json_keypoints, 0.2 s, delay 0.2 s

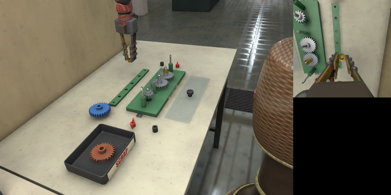R 781 34 132, 2 0 -100, 98 18 2, 23. Base. Camera 83 808 571, 52 -65 -55, -81 -58 -8
{"arm": {"points": [778.5, 33.2, 251.5, 759.5, 29.6, 131.1, 801.9, 37.5, 131.9]}, "base": [0.0, 0.0, 0.000]}

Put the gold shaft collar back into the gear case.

{"arm": {"points": [681.5, 37.9, 258.2, 664.9, 34.9, 138.0, 699.8, 41.4, 138.3]}, "base": [0.2, 0.0, 0.000]}
